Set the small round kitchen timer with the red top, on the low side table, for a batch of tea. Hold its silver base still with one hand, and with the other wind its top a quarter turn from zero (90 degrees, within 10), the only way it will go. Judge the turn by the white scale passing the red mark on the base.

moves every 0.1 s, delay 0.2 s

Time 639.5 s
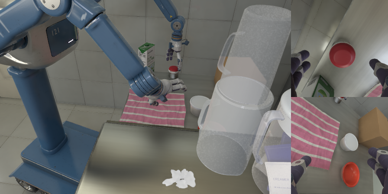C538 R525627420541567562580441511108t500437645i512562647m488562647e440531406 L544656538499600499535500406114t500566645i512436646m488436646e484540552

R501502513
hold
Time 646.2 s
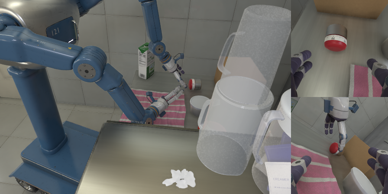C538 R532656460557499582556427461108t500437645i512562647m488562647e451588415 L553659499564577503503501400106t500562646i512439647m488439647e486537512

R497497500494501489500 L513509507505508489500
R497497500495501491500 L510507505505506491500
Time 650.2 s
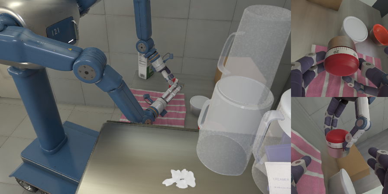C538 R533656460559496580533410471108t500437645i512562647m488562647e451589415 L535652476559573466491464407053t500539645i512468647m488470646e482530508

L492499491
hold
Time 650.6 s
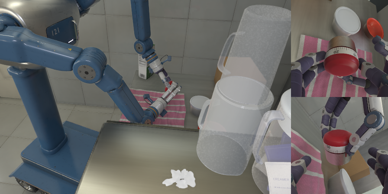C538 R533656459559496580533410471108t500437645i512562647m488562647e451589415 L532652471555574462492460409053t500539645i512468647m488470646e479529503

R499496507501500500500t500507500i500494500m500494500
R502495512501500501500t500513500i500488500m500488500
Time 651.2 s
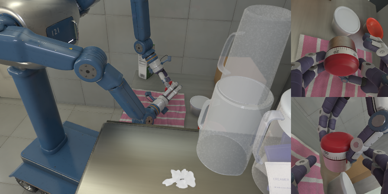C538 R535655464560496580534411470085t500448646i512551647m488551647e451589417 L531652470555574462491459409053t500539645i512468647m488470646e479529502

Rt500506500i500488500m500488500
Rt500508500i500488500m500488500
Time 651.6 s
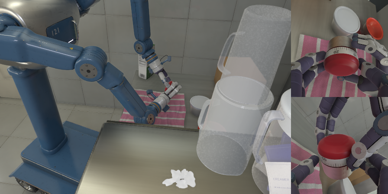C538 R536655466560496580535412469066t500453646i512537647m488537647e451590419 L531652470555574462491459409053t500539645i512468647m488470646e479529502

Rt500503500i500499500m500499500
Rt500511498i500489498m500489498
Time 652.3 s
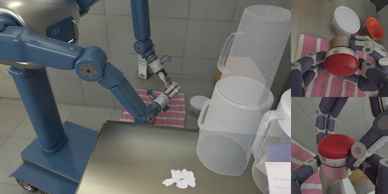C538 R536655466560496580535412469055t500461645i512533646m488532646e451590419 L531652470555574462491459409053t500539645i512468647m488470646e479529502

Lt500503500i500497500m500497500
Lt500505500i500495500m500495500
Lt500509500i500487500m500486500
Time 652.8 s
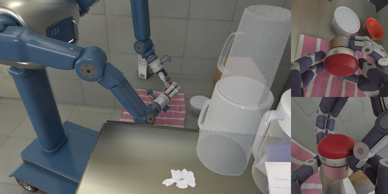C538 R536655466560496580535412469055t500461645i512533646m488532646e451590419 L531652470555574462491459409060t500543645i512465647m488466647e479529502

Lt500497500
L498500500498497498500
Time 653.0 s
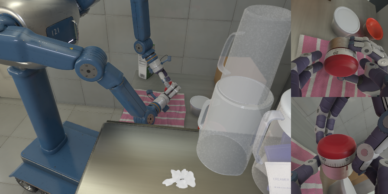C538 R536655466560496580535412469055t500461645i512532646m488532646e451590419 L531652470555574462491459409074t500548645i512457647m488457647e479529502

L497500500497494495500
L496500500496491491500
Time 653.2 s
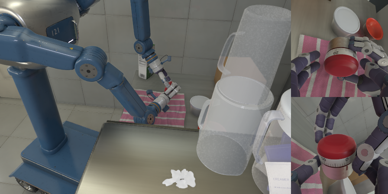C538 R536655466560496580535412469055t500461645i512532646m488532646e451590419 L531652470555574462491459409075t500548645i512456647m488455647e479529502

L496500500495490489500
L496500499494489488500
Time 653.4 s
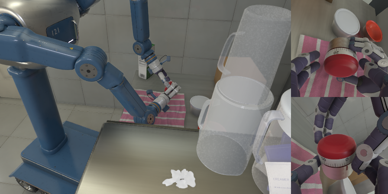C538 R536655466560496580535412469055t500461645i512532646m488532646e451590419 L531652470559571462494458410073t500546645i512455647m488455647e479530500

L496500500493489488500
L496500500493490488500
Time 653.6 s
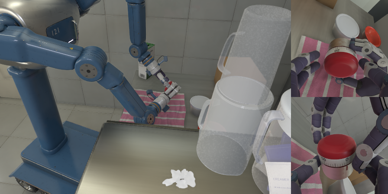C538 R536655466560496580535412469055t500461645i512532646m488532646e451590419 L531652470567565465497455411073t500546646i512455647m488455647e478532494

L496500500493490488500
L497500499494492490500
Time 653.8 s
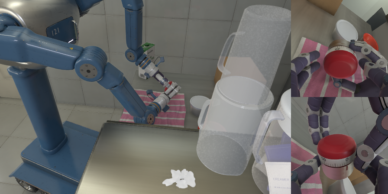C538 R536655466560496580535412469055t500461645i512532646m488532646e451590419 L531652470575558467500451413073t500546646i512455647m488455647e477537487

L497500499496494492500
hold
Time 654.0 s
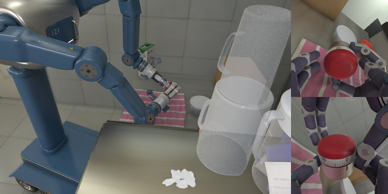C538 R536655466560496580535412469055t500461645i512532646m488532646e451590419 L531652470580552469501448415073t500546646i512455647m488455647e476541482

L498499501499498498500
hold
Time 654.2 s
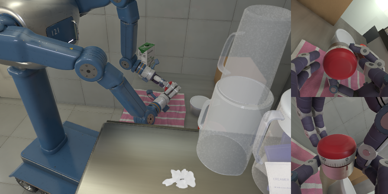C538 R536655466560496580535412469055t500461645i512532646m488532646e451590419 L531652470585544472502444417073t500546646i512455647m488455647e475545478

L498499500500500500500
hold
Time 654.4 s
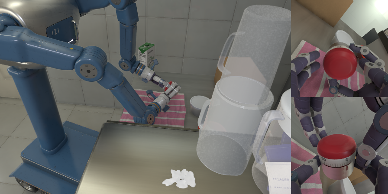C538 R536655466560496580535412469055t500461645i512532646m488532646e451590419 L530652470586543473502443418073t500546646i512455647m488455647e474546477

hold
hold
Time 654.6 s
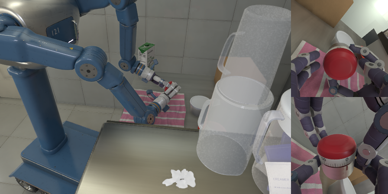C538 R536655466560496580535412469055t500461645i512532646m488532646e451590419 L530652470587542473502443418073t500545646i512455647m488455647e474546477

hold
hold
L497499500
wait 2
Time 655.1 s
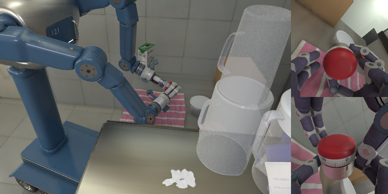C538 R536655466560496580535412469055t500461645i512532646m488532646e451590419 L530652470586543473502443418073t500545646i512455647m488455647e474546477

hold
L498500500t500488500i500512500m500512500
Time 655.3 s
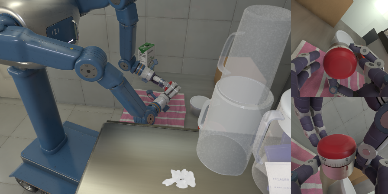C538 R536655466560496580535412469055t500461645i512532646m488532646e451590419 L530652470586543473502443418073t500545646i512455647m488455647e474546477

L497500499
L497500499t500488500i500512500m500512500
Lt500498499i500501499m500501499
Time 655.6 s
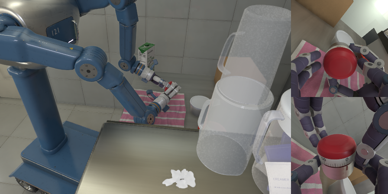C538 R536655466560496580535412469055t500461645i512532646m488532646e451590419 L530652470586543473502443418063t500540646i512460647m488460647e474546477

Lt500485497i500510498m500509498
Lt500472491i500519495m500519495
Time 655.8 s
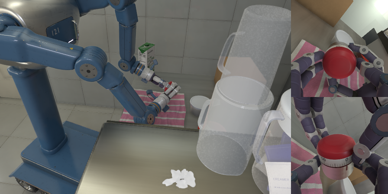C538 R536655466560496580535412469055t500460645i512532646m488532646e451590419 L530652469586543473502443418056t500538646i512464647m488464647e474546476

Lt500466488i500525493m500525494
hold
Lt500465487i500529492m500528493
hold
L498499501501501500500
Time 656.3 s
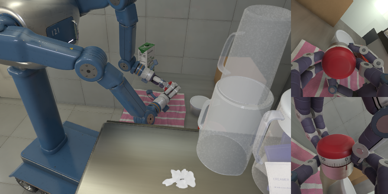C538 R536655466560496580535411469055t500460645i512532646m488532646e451590419 L530652469586543473502443418053t500535645i512465646m488465646e474546476

L498499501507503498500
L497499501514507495500
L497500500524512492500
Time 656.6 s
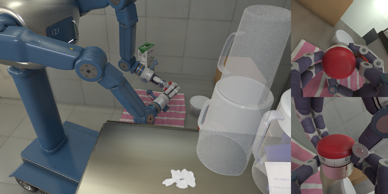C538 R536655466560496580535411469055t500460645i512532646m488532646e451590419 L530652469586543473502443418053t500535645i512465646m488465646e474546477

L497500500532516489500
L498499501536518488500
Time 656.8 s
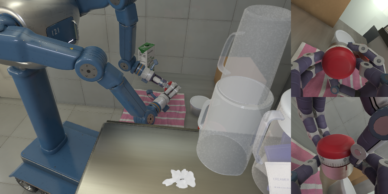C538 R536655466560496580535412469055t500460645i512532646m488532646e451590419 L530652469586543473497451413053t500535645i512465646m488465646e474546476

L498499501536518488500
L498499501536517488500
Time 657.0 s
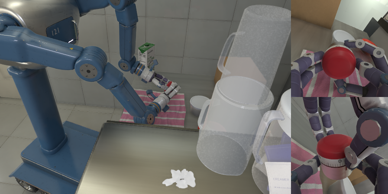C538 R536655466560496580535412469055t500460645i512532646m488531646e451590419 L530652469586543473484472405053t500535645i512465646m488465646e474546476

L497499501535517488500
L497499500536518488500
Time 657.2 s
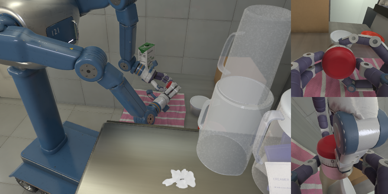C538 R536655466560496580535412469055t500460645i512532646m488532646e451590419 L530652469586543473470499404053t500535645i512465646m488465646e474546477

L498499501535517489500
L498499501532515490500
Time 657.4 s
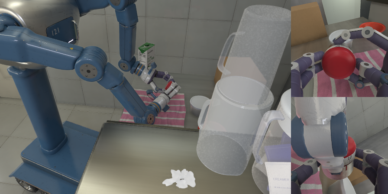C538 R536655466560496580535412469055t500460645i512532646m488532646e451590419 L530652469586542473460524412053t500535645i512465646m488465646e474546476

L498499501527513491500
L498499500520510493500
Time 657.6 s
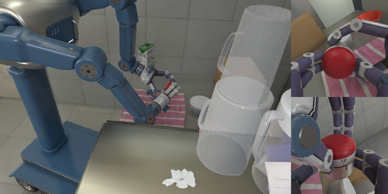C538 R536655466560496580535412469055t500460645i512532646m488532646e451590419 L530652469586542473454543422053t500535645i512465646m488465646e474546477

L498499500513506495500
L498499501507503498500
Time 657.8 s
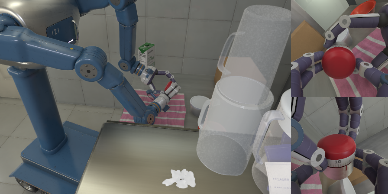C538 R536655466560496580535412469055t500460645i512532646m488532646e451590419 L530652469586543473450561439053t500535645i512465646m488465646e474546477

hold
hold
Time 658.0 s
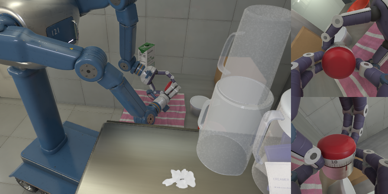C538 R536655466560496580535412469055t500460645i512532646m488532646e451590419 L530652469586543473449571451053t500535645i512465646m488465646e474546477

Rt500528493i500478494m500479494
Rt500510499i500492499m500493499
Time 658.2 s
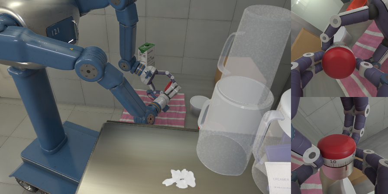C538 R536655466560496580535412469055t500460645i512532646m488532646e451590419 L530652469586543473449573454053t500535645i512465646m488465646e474546477

Rt500499500i500501500m500501500
Rt500497500i500503500m500503500
Rt500496500i500505500m500505500 L498498500500500499500
Rt500488500i500518500m500518500
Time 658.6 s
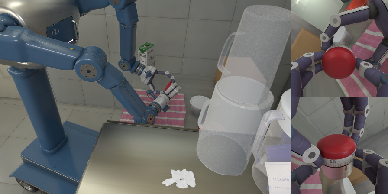C538 R536655466560496580535412469056t500459645i512532646m488532646e451590419 L530652469586543473449573454053t500535645i512465646m488465646e474546477

Rt500488500i500515500m500515500
Rt500495500
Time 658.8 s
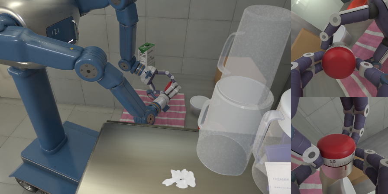C538 R536655466560496580535412469061t500456645i512535646m488534646e451590419 L530652470586543473449573454053t500535645i512465646m488465646e474546477

Rt500502500i500503500
Rm500501500
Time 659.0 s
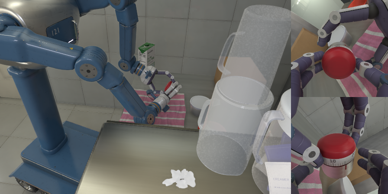C538 R536655466560496580535412469075t500450645i512543647m488543647e451590419 L530652470586543473449573455053t500535645i512465646m488465646e474546477

L498499501
R495497500 L502498506498499502500
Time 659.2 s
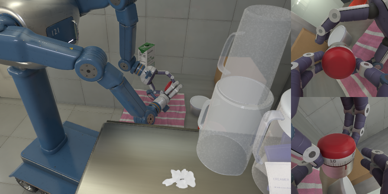C538 R536655466560496580535412469083t500448645i512549647m488549646e451590419 L530652470586543473449573455053t500535645i512465646m488465646e474546477

R493497498 L506498512497497506500
R492497497 L510497519495496509500
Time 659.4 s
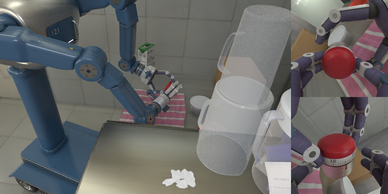C538 R536655466560496580535412469082t500450645i512549647m488549646e451590419 L530652470586543473449573454053t500535645i512465646m488465646e474546477

R491496495 L511497524494495511500
R490495494 L511497527493493513500
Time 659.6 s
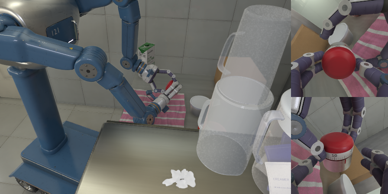C538 R536655465560496580535412469082t500450645i512549647m488549646e451590419 L532652472585545474448570452053t500535645i512465646m488465646e476544481

R489493493 L510497528492491515500
R491491495 L509497528492491516500
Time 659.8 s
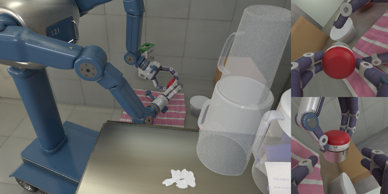C538 R535654463560496580535412469082t500450645i512549647m488549646e451589418 L535652478581553475443562446053t500535645i512465646m488465646e480540490

R494490497 L509497528493490516500
R495491500 L508498528494489516500
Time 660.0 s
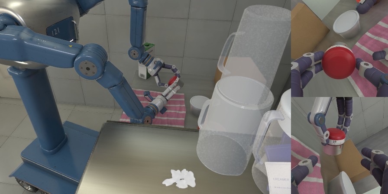C538 R533654462560496580535412469082t500450645i512549647m488549646e451586417 L536652482578558476441554440053t500535645i512465646m488465646e483536501

R496493501 L507498528494489515500
R497495501 L506498528494488515500
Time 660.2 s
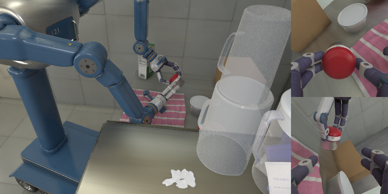C538 R533652461560496580535412469082t500450645i512549647m488549646e452584417 L539652489571568478439541432053t500535645i512465646m488465646e484533513

L505499528495488515500
L505499527496487515500
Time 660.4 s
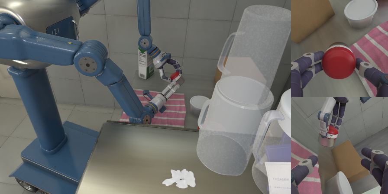C538 R532651461560496580535412469082t500450645i512549647m488549646e452583417 L540652495564574480441531426053t500535645i512465646m488465646e484530524

L504500526497487514500
L503500522497488512500
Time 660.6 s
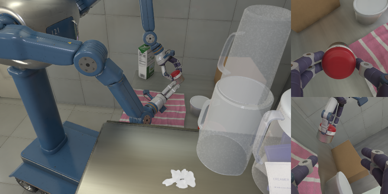C538 R532651461560496580535412469082t500450645i512549647m488549646e452583417 L541652500557580482445522419053t500535645i512465646m488465646e483530533

L501500520498490511500
L499501519499491510500
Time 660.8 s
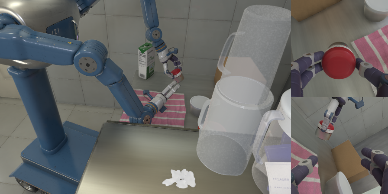C538 R532651461560496580535412469082t500450645i512549647m488549646e452583417 L542653505550585485451514414053t500535645i512465646m488465646e482529539

L497502518499491510500
L495503517500491510500
